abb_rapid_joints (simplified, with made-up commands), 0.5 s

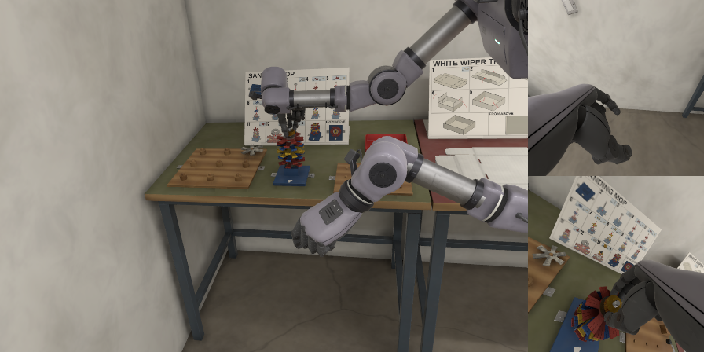R joints 40 -8 51 -42 -102 105, 583 -303 951, 0 0 -100, -24 -97 0, 26, tips 15 26 124, 22 66 125, 5 67 125, -12 43 56, -28 40 50. L joints -12 10 126 4 -76 45, 421 295 960, 14 -33 -93, -85 -52 6, 36, tips 15 -11 124, 24 -82 126, 5 -43 74, -11 -40 66, -27 -38 59. Torso joints 552. Base. Camera 321 984 1494, 24 -85 -47, -97 -22 -10
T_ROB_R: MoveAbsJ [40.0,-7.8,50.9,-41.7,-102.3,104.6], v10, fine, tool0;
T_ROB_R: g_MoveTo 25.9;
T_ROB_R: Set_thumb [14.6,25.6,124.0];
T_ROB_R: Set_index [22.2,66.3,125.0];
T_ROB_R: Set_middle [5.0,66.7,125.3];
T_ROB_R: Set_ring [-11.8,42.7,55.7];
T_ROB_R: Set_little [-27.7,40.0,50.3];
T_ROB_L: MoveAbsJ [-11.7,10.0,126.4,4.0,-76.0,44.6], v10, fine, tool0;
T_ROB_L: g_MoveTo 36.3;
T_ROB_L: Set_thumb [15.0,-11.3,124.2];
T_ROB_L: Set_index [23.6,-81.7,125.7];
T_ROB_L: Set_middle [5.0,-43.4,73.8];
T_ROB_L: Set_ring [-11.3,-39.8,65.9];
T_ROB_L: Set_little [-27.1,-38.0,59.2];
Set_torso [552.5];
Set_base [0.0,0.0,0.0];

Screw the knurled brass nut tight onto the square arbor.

T_ROB_R: MoveAbsJ [39.8,-7.8,51.3,-41.9,-101.9,103.5], v10, fine, tool0;
T_ROB_R: g_MoveTo 24.6;
T_ROB_R: Set_thumb [14.5,25.2,124.1];
T_ROB_R: Set_index [22.3,66.9,124.3];
T_ROB_R: Set_middle [5.0,66.9,124.7];
T_ROB_R: Set_ring [-11.6,42.7,55.6];
T_ROB_R: Set_little [-27.3,39.3,50.8];
T_ROB_L: MoveAbsJ [-11.7,10.1,126.4,4.0,-76.0,44.6], v10, fine, tool0;
T_ROB_L: g_MoveTo 36.5;
T_ROB_L: Set_thumb [14.7,-10.7,124.2];
T_ROB_L: Set_index [23.4,-82.1,125.7];
T_ROB_L: Set_middle [5.0,-44.1,73.2];
T_ROB_L: Set_ring [-11.3,-39.8,66.0];
T_ROB_L: Set_little [-27.4,-37.9,59.3];
Set_base [0.1,0.0,0.0];
